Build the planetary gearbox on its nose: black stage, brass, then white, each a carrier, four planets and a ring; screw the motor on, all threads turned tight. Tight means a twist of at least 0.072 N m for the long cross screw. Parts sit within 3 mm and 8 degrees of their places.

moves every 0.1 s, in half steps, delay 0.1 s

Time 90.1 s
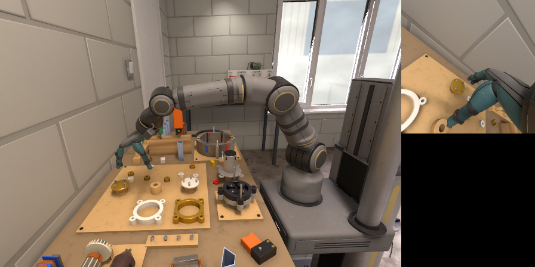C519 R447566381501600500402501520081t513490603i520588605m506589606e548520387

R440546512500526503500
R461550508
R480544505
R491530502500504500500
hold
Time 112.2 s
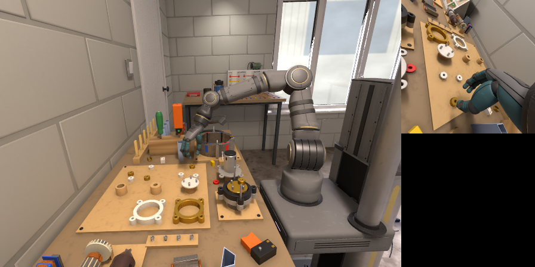C519 R489577421501600500420500440027t513519604i520559605m505559605e584513435

R497534503
hold
hold
hold
hold
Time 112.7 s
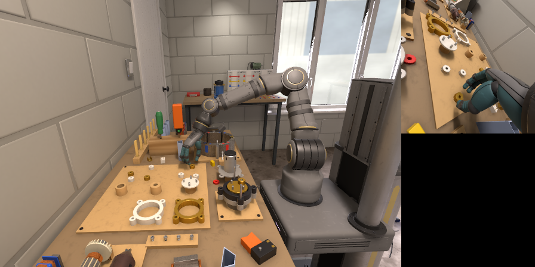C519 R488584423500600500420500441027t513519604i520559605m505559605e582514437

R497510500t500501500i500498500m500499500
R497520500t500504500m500498500
R497526500t500501500m500499500
R499528499t500504500i500498500m500498500
Rt500499500i501500500m499500500
R500512500i500501500m500501500
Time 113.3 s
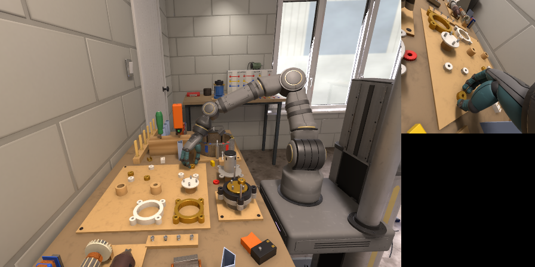C519 R487587423500600500420500440023t513522604i520557605m505558605e581515439

Ri500501500m500501500
hold
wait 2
Rt500504500i500495500m500495500
hold
Ri500495500m500495500
